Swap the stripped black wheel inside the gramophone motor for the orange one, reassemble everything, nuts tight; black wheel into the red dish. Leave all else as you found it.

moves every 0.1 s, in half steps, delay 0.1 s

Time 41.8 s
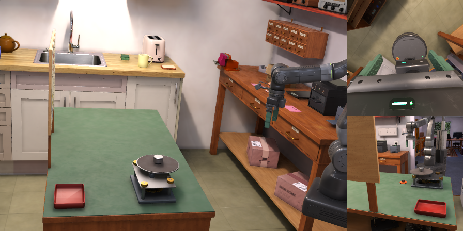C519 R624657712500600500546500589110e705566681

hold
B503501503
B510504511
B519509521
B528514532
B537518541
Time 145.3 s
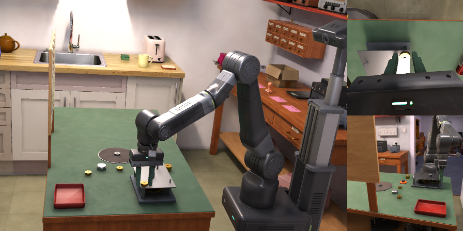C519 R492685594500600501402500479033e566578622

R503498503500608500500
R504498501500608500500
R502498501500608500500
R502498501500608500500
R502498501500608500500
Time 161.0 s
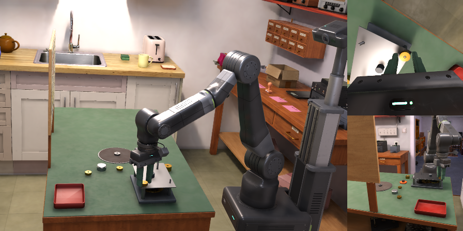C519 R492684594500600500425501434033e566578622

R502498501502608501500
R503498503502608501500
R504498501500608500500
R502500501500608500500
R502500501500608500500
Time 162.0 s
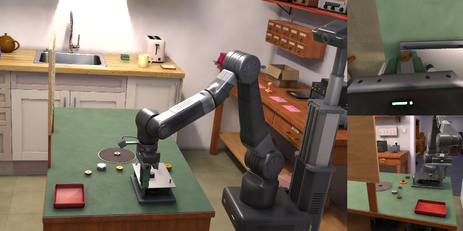C519 R492684594500600500480500598033e566578622

R502498501500608500500
R502498501500608500500
R504500501500608500500
R503500500499608502500
R502498501499608502500
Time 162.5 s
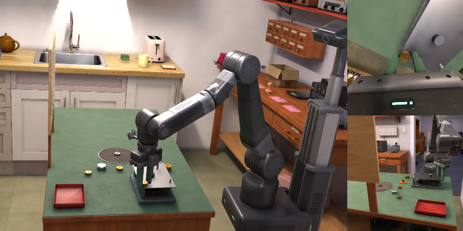C519 R492685594500600500574500567033e566578622

R502498501500608500500
R502498501500608500500
R502500501500608500500
R503500503500608500500
R502498501500608500500
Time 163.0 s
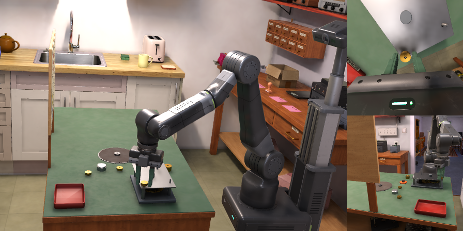C519 R492685594500600500595500470033e566578622

R502498501499580502500
R502498501499534502500
hold
R502498501500500500477
hold
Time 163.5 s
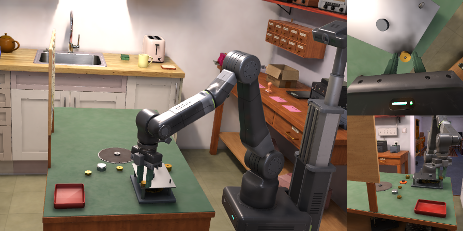C519 R492684594500600500572500430033e566578622

hold
hold
hold
R502498501500470500500
R502498501500426500500
R502498501500400500500
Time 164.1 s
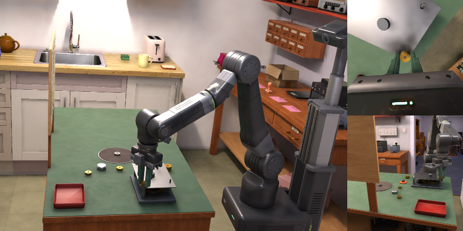C519 R492684594500600500578500437024e566578622

R500498503500394500500
R500498503500392500500
R502498501500392500500
R502498501500392500500
R500498503500392500500
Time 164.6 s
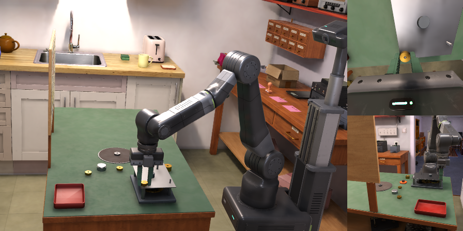C519 R492684594500600500595500532024e566578622

R500498503499392502500
R500496503499392502500
R500496503500392500500
R502498501502392501500
R502498501502392501500
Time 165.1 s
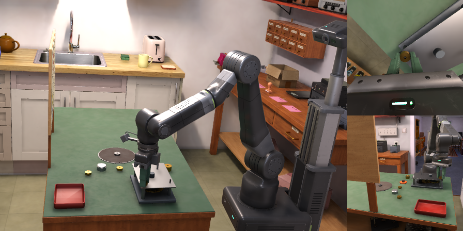C519 R492684594501600500521500598024e566578622

R502498501500392500500
R500498503498392499500
R499498502500392500500
R500498500499392502500
R500498500499392502500
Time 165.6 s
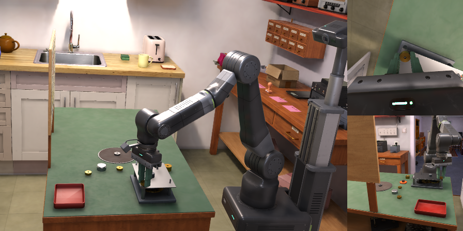C519 R492684594501600500426500567024e566578622

R502496501499392502500
R502496501500390500500
R502498501500392500500
R502498501500392500500
R502498501500392500500
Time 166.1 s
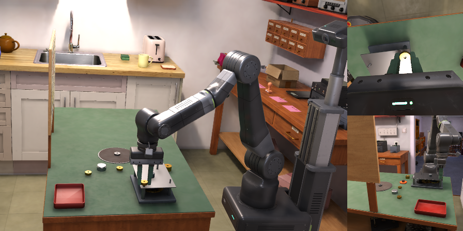C519 R492684594501600500404501470024e566578622

R502498501499392502500
R502498501499392502500
R502496501500392500500
R502498501500392500500
R502498501500392500500
